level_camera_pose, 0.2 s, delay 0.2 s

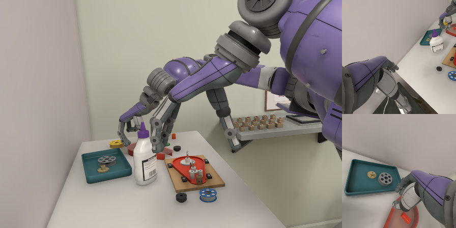R -141 303 893, -1 100 0, -95 -1 30, 25, tips 15 27 124, 23 67 125, 7 67 125, -10 41 66. L 34 153 435, 0 100 0, 98 0 -20, 96, tips 15 12 123, 21 -106 124, 4 -106 125, -13 -107 122. Base. Camera 1261, -1 23 97, 100 5 0
R465576473499600500405499530025t500500500i500500500m500500500r500500500 L508538359500600500598500480096t500500500i500500500m500500500r500500500 B500500500

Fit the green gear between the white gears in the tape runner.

R482576493500600500407500538025t500499500i500501500 L509538359500600500598500480096
